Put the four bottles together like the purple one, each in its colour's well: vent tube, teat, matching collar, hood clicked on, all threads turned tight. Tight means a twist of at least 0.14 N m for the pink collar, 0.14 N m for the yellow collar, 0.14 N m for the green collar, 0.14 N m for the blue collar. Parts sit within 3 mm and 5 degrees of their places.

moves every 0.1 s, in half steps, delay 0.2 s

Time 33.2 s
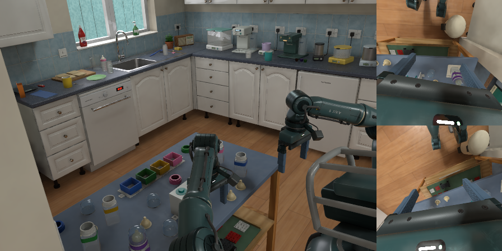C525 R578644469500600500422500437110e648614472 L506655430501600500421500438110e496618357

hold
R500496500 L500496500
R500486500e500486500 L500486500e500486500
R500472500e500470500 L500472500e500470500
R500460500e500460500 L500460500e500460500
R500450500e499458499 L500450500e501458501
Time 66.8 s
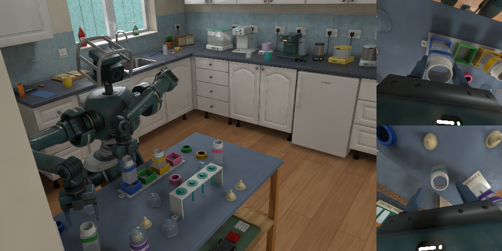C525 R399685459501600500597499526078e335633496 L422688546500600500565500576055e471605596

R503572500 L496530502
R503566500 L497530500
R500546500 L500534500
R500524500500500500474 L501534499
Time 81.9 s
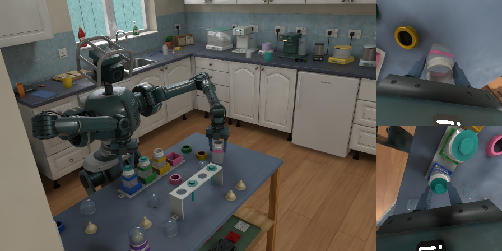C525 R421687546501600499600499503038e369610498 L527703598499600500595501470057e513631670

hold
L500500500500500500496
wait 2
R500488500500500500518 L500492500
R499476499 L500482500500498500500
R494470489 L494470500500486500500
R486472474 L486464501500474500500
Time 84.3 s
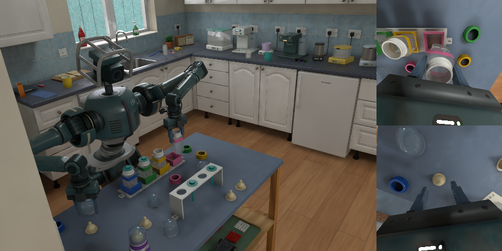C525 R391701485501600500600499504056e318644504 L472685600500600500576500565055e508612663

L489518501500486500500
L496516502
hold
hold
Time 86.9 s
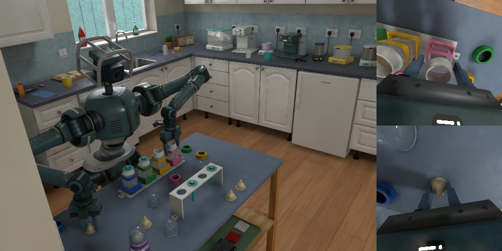C525 R392717484501600499600499504032e321644502 L468701600499600500566500575072e511617655

R507454517 L500450500
R516438533 L501434499
R527436554 L505438494
R535442572 L513452485500498500470
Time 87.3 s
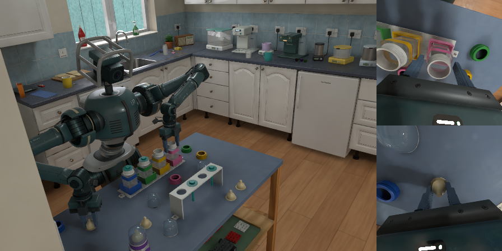C525 R392711486501600499600499504032e320644503 L468695600500600500566500575072e509614658

R538448580 L531470463e495488490
R540452584 L549482439e499492472
R543454584 L561490426
R541454586 L568494419500498500500
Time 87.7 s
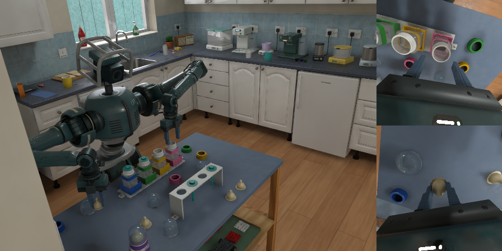C525 R400697503501600498600499504032e327638499 L473683594499600500565501576056e508610658

R540454584 L568496419
R541452586 L568496416e500506443
R541454586 L569496417499498499500e495506437
R541456586 L571494416e494512435
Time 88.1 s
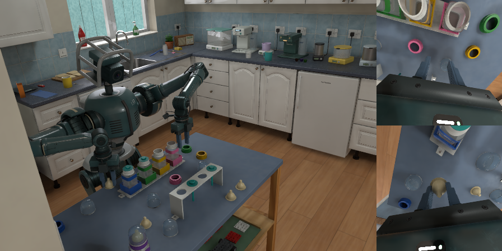C525 R409686521501600498600499504032e342627495 L487682576499600500564501577042e508612646

R541460580 L569494417e492518431
R538466572 L568496416e488520427
R527484554 L564498420499498499500e485522427
R519504536 L557502431e484526429
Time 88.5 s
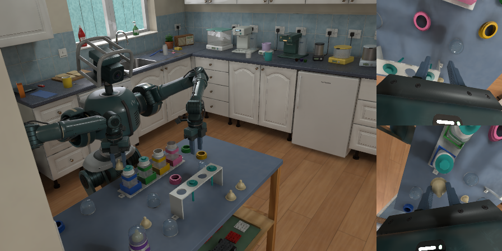C525 R418677539501600498600499504032e360614496 L503681558499600500564501577042e506616630

R511512518 L543512447e486526444
R503512506 L528522466
R500508500 L513522485
L504516496
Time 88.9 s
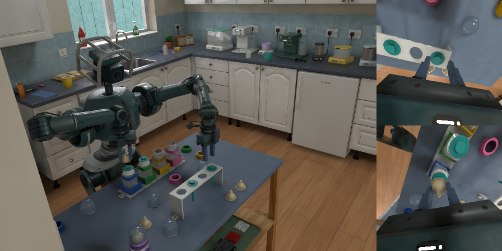C525 R421677546501600499600499504032e366611497 L513682544498600500563501578042e503621618

hold
hold
L500502500
hold
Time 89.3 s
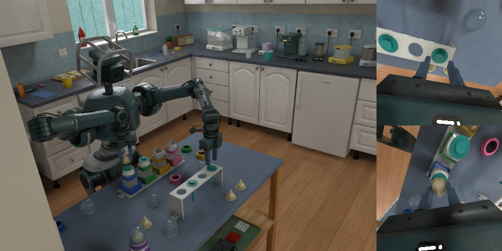C525 R421678546501600499600499504032e366612497 L515685543499600499563501578042e503622618

L500500500
hold
hold
R500514500 L500516500
R500530500 L500532503
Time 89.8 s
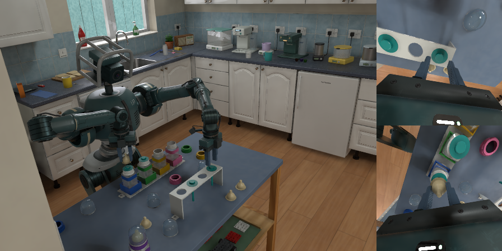C525 R421678546501600499600499504032e366612497 L515685543499600499563501578042e503623618

R500536500 L500532503
R500534500 L500520500500498500476
R500524500 L500512500
R499514499500500500520 L500508500
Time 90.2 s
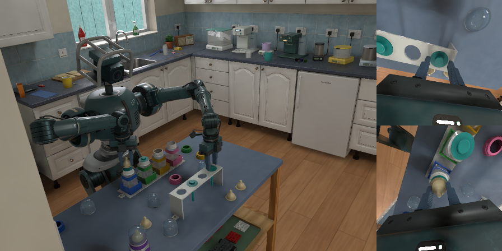C525 R421684546501600499600499504032e367614496 L515691543499600499563501578041e504625618

hold
R500498500
hold
hold
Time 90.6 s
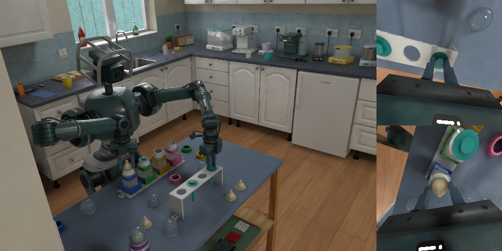C525 R421687546501600499600499504052e368615495 L514692543499600499562501578022e504626618

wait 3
L501488501
L500472500
L500444500e490468499
R500498500 L499422499
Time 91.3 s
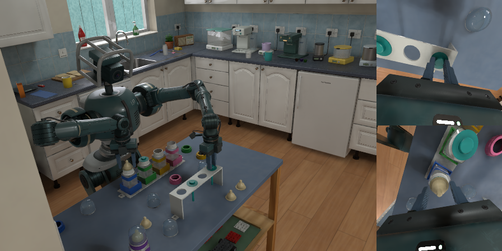C525 R421686546501600499600499504052e368615495 L515689544499600499562501578022e504625618

R500488500 L500412500
R500474500 L499420501
R500456500 L493436507
R503446500e486474512 L484452518
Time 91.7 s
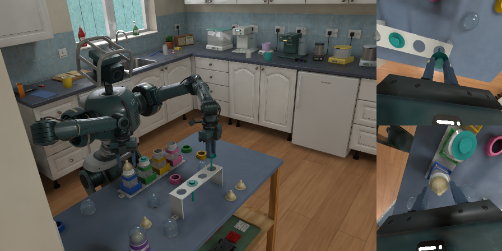C525 R421684546501600499600499504052e367614496 L515671544499600499562501578022e501617618

R519456493 L467470540e506468544
R542474487500500500490 L449482562e513466566
R568490475 L440490575e515470579
R587502466 L433492580e511476580
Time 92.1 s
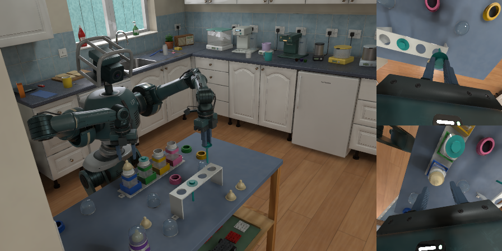C525 R426674544501600499600499504047e368610498 L508664552500600499562501578022e503610628

R596508463 L432494581e507480576
R599510462 L432494581
R600512461 L431492583
R600512461 L431492583
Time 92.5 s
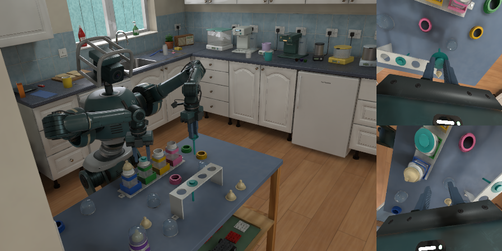C525 R443675537501600500600499504042e378611499 L495662568500600499563501578022e504606641

R599510462e568514521 L432492581e493488564
R600510461e571514526 L432494581500500500500e489488563
R600510461e572520530 L434496576e490494556
R599510462e572526533 L442500567e492498547
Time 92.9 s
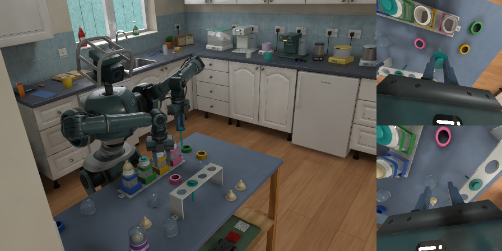C525 R468677527500600500600500504042e398615504 L478660588501600499563501578022e503603660

R592512464e571528537 L457512550e497502533
R582516469 L473528533e501506517
R562524476 L487550515
R539528484 L496564504
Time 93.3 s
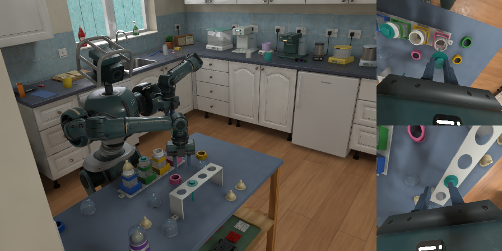C525 R488680520500600500600500503042e414622512 L468663600500600499562501578022e502603667

R518524492 L500562500
R506516497 L500550500
L500534500
R500502500 L500520500
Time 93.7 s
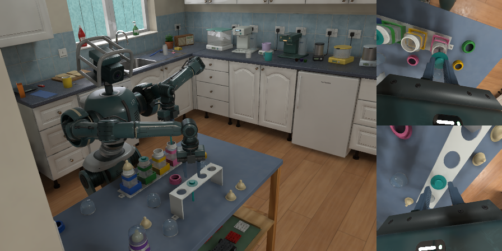C525 R493685518500600499600500503042e418626515 L468676600500600499562501578022e505607665

hold
hold
hold
hold
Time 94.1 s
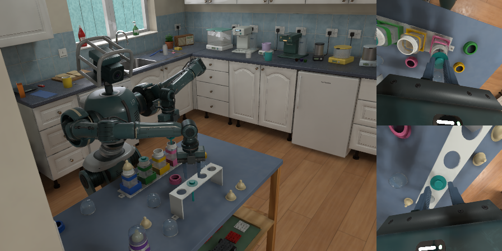C525 R493685518501600499600499503042e418626515 L468678600500600499562501578022e506608664

hold
R497516497 L500528500
R494532495 L501552501e509514484
R497532494 L501544499e506508487
R499522499501500499477 L500520500500500500516
R499512501
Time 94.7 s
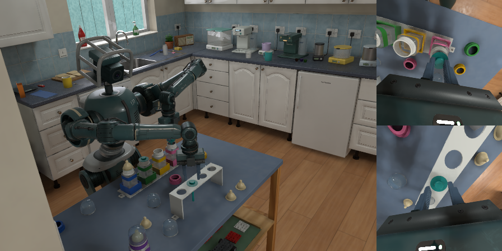C525 R492690517501600499600499503042e418628514 L468685600500600499562501578022e507610661

R500506500 L500498500
hold
hold
hold
